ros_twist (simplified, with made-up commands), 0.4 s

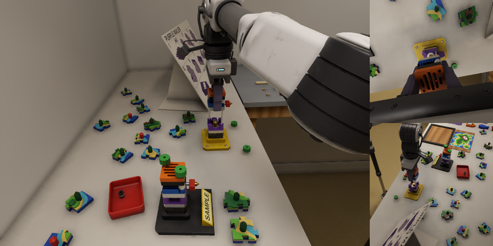R 629 -314 124, 1 -1 -100, -8 -100 1, 42. Base. Camera 740 219 386, -4 -86 -51, -100 8 -5

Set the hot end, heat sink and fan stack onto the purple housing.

twist: {linear: {x: 0.002, y: -0.001, z: -0.023}, angular: {x: 0.00, y: 0.00, z: 0.00}}
gripper: {position: 0.032}
cmd_vel: {linear: {x: 0.000, y: 0.000}, angular: {z: 0.000}}
